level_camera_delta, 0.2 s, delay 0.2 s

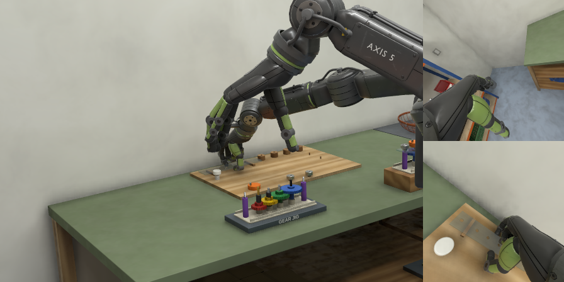R 22 658 2057, 0 100 0, -52 -1 85, 23, tips 16 20 107, 17 72 108, 6 44 74, -10 40 66, -21 39 59. L 49 293 1042, 0 100 0, 94 0 -34, 96, tips 15 12 123, 21 -106 124, 4 -106 125, -13 -107 122, -28 -104 102. Base. Camera 1517, -2 26 96, 100 6 0

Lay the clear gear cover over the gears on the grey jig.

R501497500500500500484t501507498i501492498m500500495r500501495l501501495 L500500500500500500500 B500500500
